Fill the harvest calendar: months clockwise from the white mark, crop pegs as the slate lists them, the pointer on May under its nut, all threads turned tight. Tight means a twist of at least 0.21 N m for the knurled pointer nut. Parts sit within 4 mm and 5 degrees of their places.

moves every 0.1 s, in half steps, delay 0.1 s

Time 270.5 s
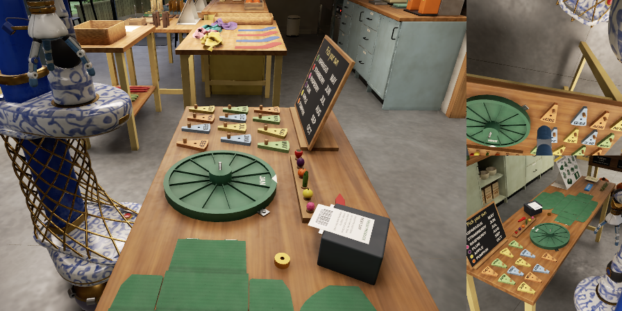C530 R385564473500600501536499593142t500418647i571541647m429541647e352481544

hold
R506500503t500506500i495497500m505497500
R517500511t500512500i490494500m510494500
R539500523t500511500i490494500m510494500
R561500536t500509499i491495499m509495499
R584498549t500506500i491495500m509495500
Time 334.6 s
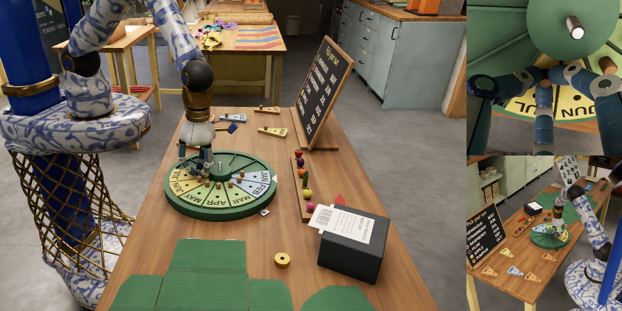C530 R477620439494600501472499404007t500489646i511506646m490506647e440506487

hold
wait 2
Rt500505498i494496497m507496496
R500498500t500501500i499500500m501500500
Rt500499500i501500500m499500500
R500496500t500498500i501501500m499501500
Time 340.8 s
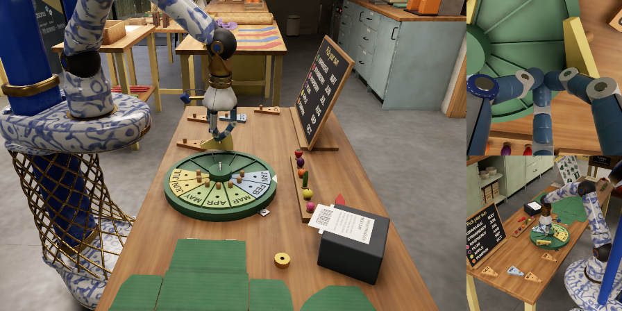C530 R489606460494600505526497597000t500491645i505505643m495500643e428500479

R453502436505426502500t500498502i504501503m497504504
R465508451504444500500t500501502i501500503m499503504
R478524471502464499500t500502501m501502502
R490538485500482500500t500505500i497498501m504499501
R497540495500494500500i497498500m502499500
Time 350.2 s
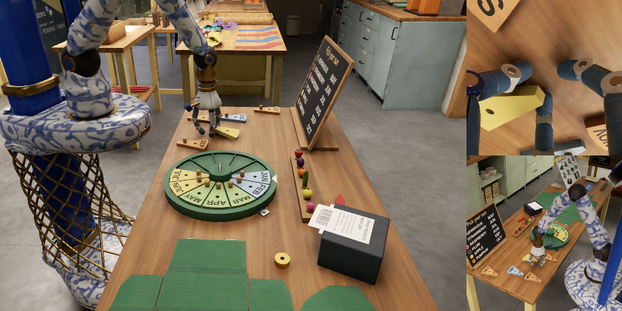C530 R480627514500600500466500594025t500480646i518510647m481511646e435499498

Rt500503499i495497498m504497498
Rt500503500i497499500m503498500
Rt500502499i497499499m502499499
Rt500502499i497498499m503499499
Rt500501501i500500501m501499501
Rt500501500i498499500m502499500
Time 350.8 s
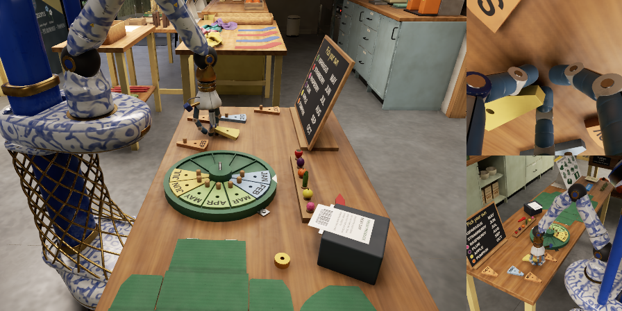C530 R480627514500600500466500594012t500485646i511507645m487507645e435499498

R502494499t500501499i498499499
R502486499t500500501i500499500m500500501
R504478498t500502500i498498499m502498499
R506472499
R512468498t500501499i500500501m501499499
R516464496t500501500i499500500m502499500
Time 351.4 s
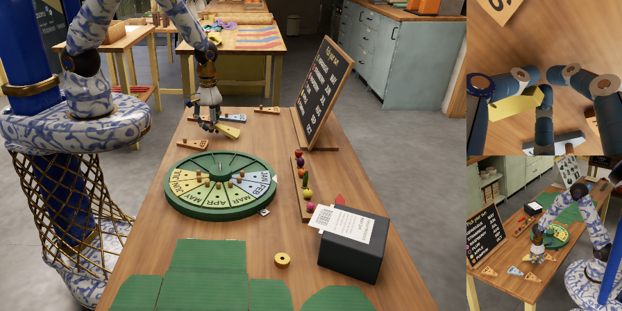C530 R480623514500600500466500594008t500487646i509505645m489506645e432497497

R521462496t500501500m502499500
R525462496
R531466495
R533470494i501501500m499501500
R533474494t500499501
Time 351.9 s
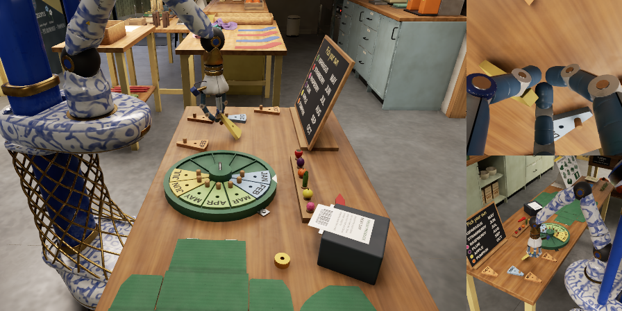C530 R487613513500600500466500594005t500488646i509505645m491505645e429495496

R535478493i502501501m498501501
R537484492
R535488493t500498500i502501501m498501501
R533490494i502501501m498501501
R533492494t500499500
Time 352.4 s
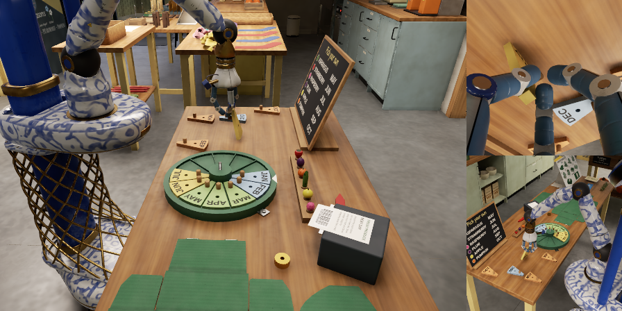C530 R496608511500600500466500594009t500487646i511506646m489506646e432497495

R531496495
R529498496
R527500495
R527502495
R522504495
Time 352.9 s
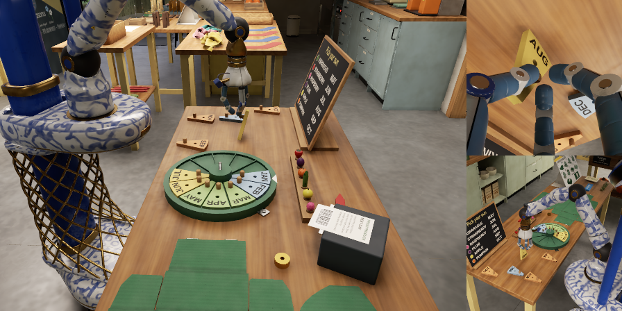C530 R504607510500600500466500594012t500486646i512507647m488507647e437501494

R521504496t500497500i503501500m497502500
R512500498t500494500i505503500m495503500
R504496500
Ri503502500
hold
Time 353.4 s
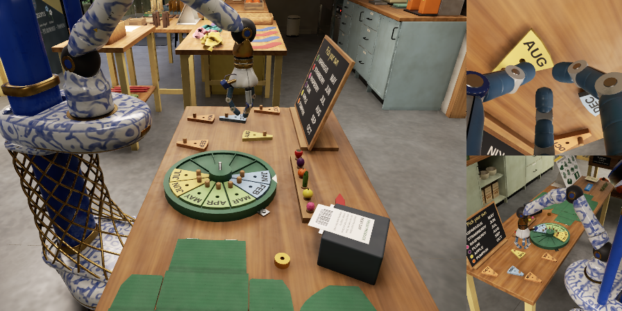C530 R509607509500600500466500594021t500481646i516509647m484509647e440504494

hold
R512500498500492500500
R527500495500482500500
R549504490500470500500
R566512488500460500500
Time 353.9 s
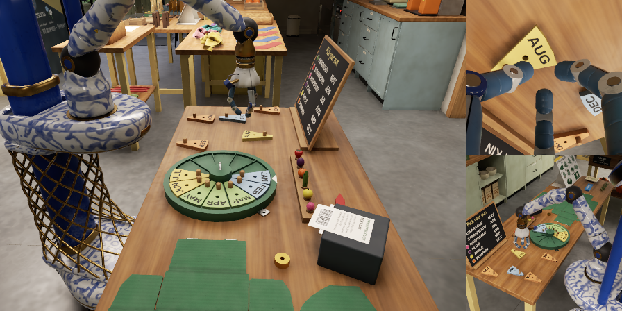C530 R511607509500600500460500591024t500480646i517510647m483510647e442505493

R566530488499458498500
R554544492499466498500
R531540495499480498500
R512530498499492498500
R502514499
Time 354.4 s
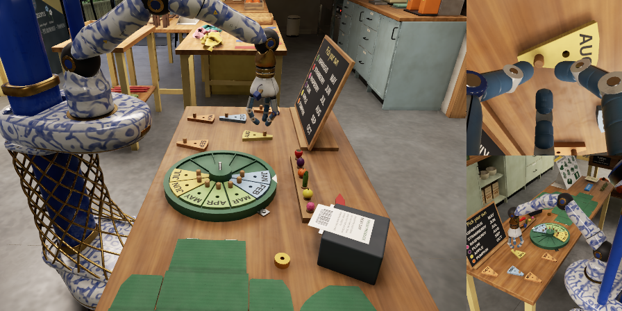C530 R525615506499600500434499575024t500480646i517510647m483510647e453520491

R500504500
hold
hold
R503512501
R505526502500498500500t500502500i498499500m502499500
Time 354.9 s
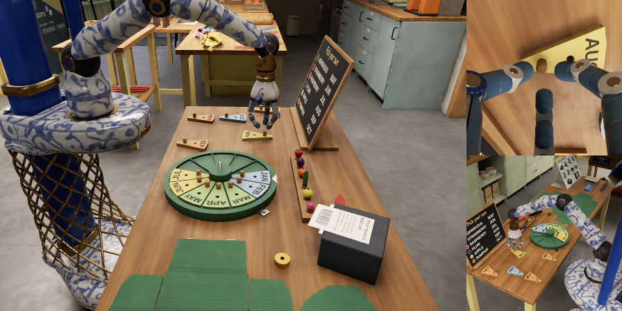C530 R526617506500600500433500574024t500480646i517510647m483510647e453520491

R505530502t500505500i496498500m504497500
R503524501i496498500m504497500
R500516500t500505500i496497500m505497500
R500510500t500505500i496497500m505498500
Rt500505500i496497500m505498500
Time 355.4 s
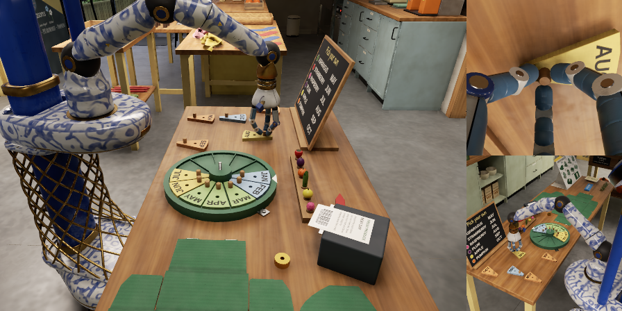C530 R527623506500600500433500574012t500486646i513507647m488507647e456524491

R498500501500502500500t500501500i499500500m501499500
Rt500505497i492496495m508495495
R500500500t500511493i485492490m515491490
Rt500515491i481489487m519489486
Rt500514492i482490488m518490487
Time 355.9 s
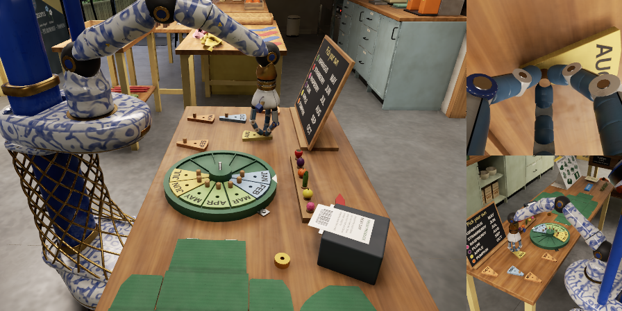C530 R527624506500600500433500574007t500488646i511506646m490505646e456524491

R499496498t500513493m518490488
R498482496m517490489
R493464490500502500500
R477438474501506502500
R462414452501510502500
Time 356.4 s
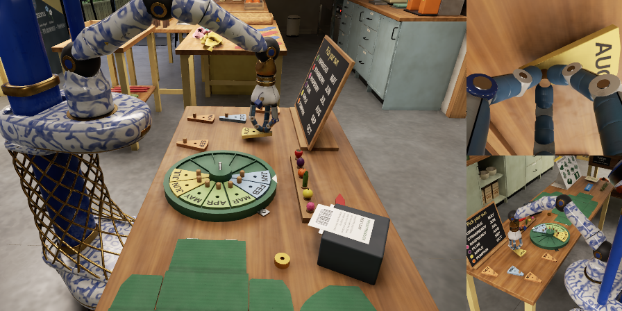C530 R526618505500600500434500575007t500489646i511506646m491505646e454522491

R442410429502514504500
R428422409503520505500
R418448396504522507500
R415474393504522507500
R414492392503524505500
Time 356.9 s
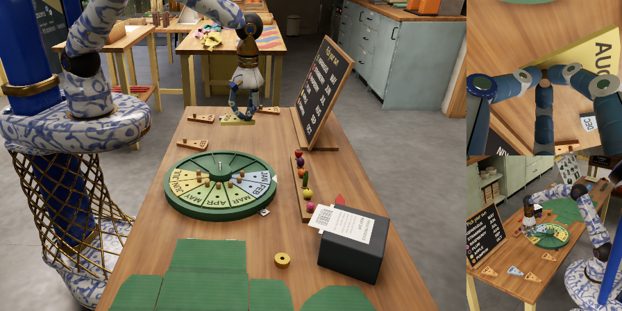C530 R508600483497600502447497585007t500489646i511506646m491505646e437505482

R412498392501524506500
R415500393502522508500
R419504398502522508500
R429518413501518506500
R444534432500514504500
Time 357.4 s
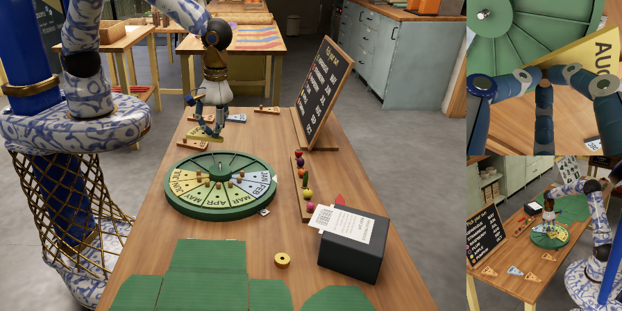C530 R486600455494600505466493594007t500489646i511506646m491505646e422499474

R467556459500508504500
R484568479499504503500
R495556494
R497536499
R500516500
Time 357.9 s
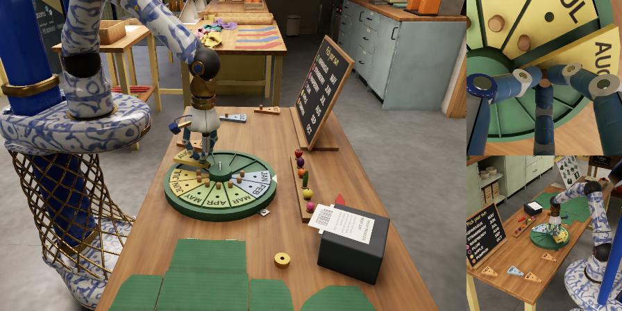C530 R479614447492599506472492596007t500489646i511506646m491505646e422504467

hold
R500500500
hold
R500500500
R500508500500504500500
R500516500499506503500
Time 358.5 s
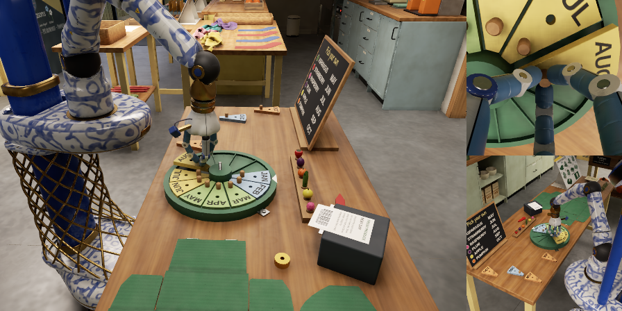C530 R479616447492599506472492596007t500489646i511506646m491505646e423505466

R500516500
R500510500500502500500
R501506497
R503504496499500498500
R505502497
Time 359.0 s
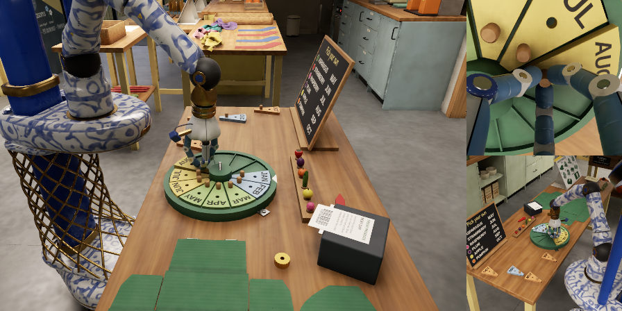C530 R479619447491599506475492596007t500489645i511506646m491506646e425507465

R505502497496500497500m516489489
R502504499495500494500
R496504502494500489500
R496504502496500493500
hold
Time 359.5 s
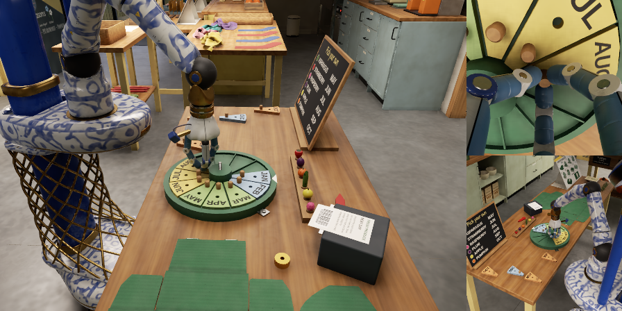C530 R480620446497600502474497597007t500489646i510505646m490505646e424505466

hold
R498502501t500507497i491495495m509494495
R498500501t500499500i499500500m501500500
Ri501500500m499500500
R498498501t500499500i501501500m499501500
R500484500t500499499i502501499m499501499
R501470502500502500500t500498499m498501499
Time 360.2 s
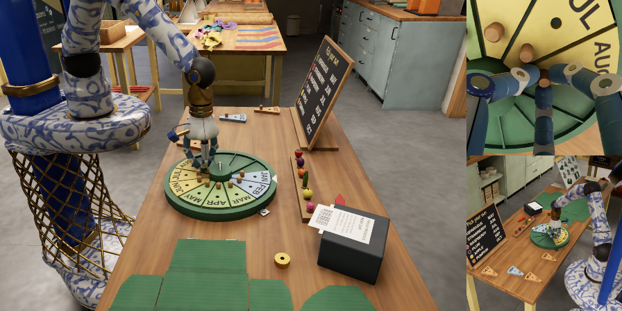C530 R479619446497600502474497597011t500486646i512506646m488506646e423504467

R498472505500510500500i501501500
R495480512500520500500t500499500m498501500
R491490525500538500500t500499501i501501501m498501501
R484496538498558501500t500498501m498501501
R481498550497574499500
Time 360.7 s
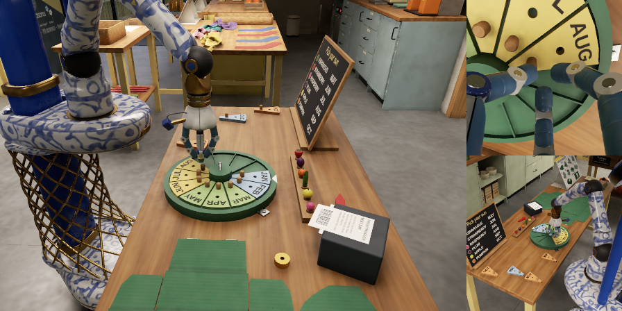C530 R478614450497600502496498600016t500484646i514508646m486508646e421500471

R478498557497586499500i501501500
R477500559498592501500
R477500559500594500500m500501500
R477500559500594500500
R477498559500592500500
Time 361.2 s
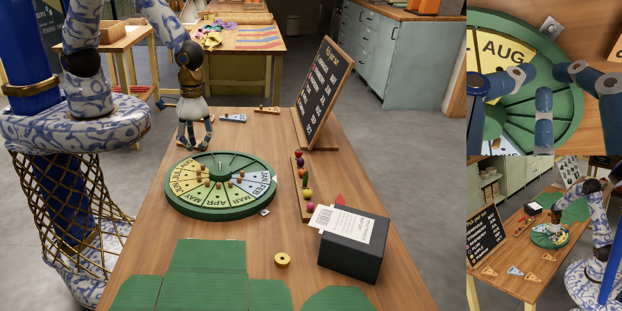C530 R472614466499600501571500570018t500483646i515509646m485508646e420493484

R477500559500592500500
R477500559500594500500
R477498559500594500500
R477498559500592500500
R478500557500590500500
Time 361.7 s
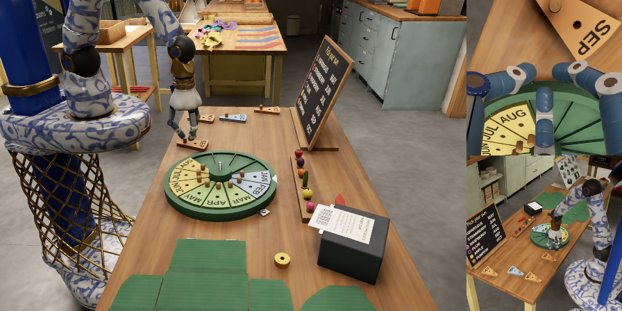C530 R466614482499600500600501491018t500483646i515509646m485509646e417488497

R480500553502584499500
R482502543502568499500
R487504532500548500500t500497500i502501500m497501500
R493512517500528500500
R497518508500512500500
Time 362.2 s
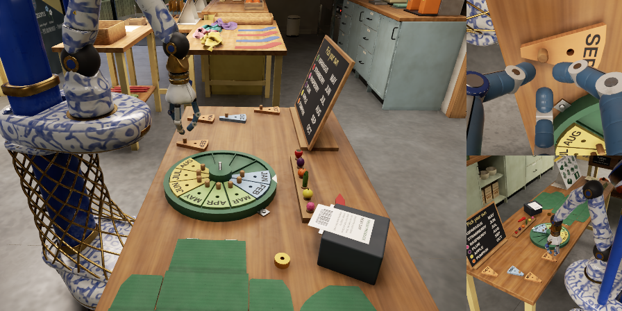C530 R461614493500600500576500434021t500481646i516509646m484509646e414486505

R498514501
hold
hold
hold
R501512502
R502526504t500502500i498499500m502499500
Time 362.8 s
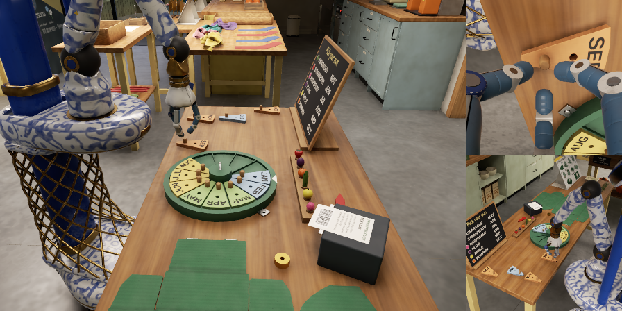C530 R461617494500600500574500432024t500480646i517510646m483510646e416487506

R502530504t500504500i496498500m504498500
R501524502t500504500m504498500
R498516501t500504500i496498500m504498500
R500510500t500504500i496498500m504498500
R500504500502502499500t500504500i496498500m504498500
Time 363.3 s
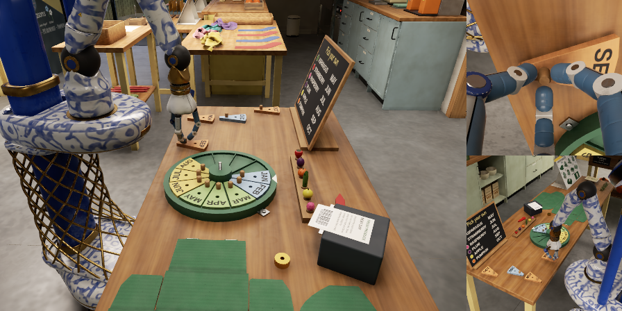C530 R461623494500600500574500432015t500484646i513508646m486508647e422490505

Rt500504500i496497500m504497500
Rt500501500i499499499m502499499
Rt500506497i492495495m509495495
Rt500511494i485491490m515491490
Rt500514492i481489487m519489487
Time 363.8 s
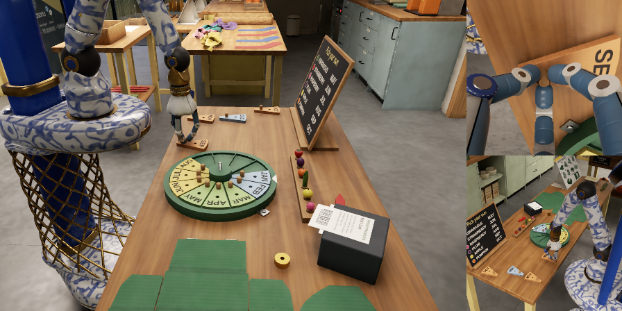C530 R461624494500600501573500432009t500487647i511506647m489506647e423490504

R500498500i482490488
R499486498500498500500m517490489
R502468495500494500500
R506446486500480500500
R514434475501464502500
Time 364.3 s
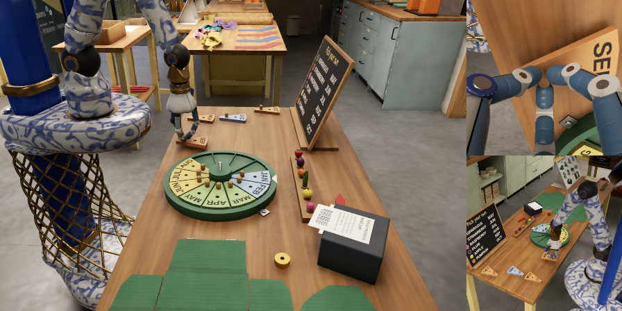C530 R461620494500600501574500433007t500489646i510505646m490506646e420488504

R521448462501444502500
R529470451503428501500
R533488442504418503500
R534496439504414503500
R534500439504410500500
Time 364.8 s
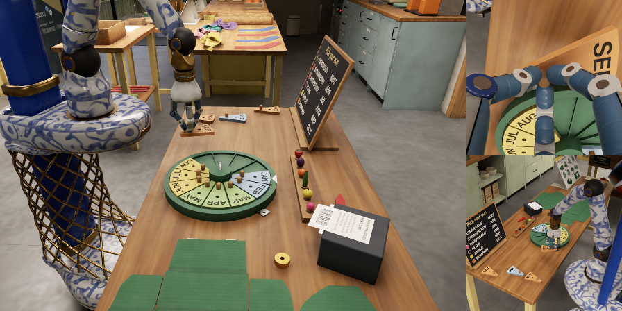C530 R467609483499600503598502482007t500489646i510505646m490506646e415487499

R534500439505410497500
R534500439505412497500i481491488m516489489
R534500439505410497500
R534500439504410495500
R532500440506414495500
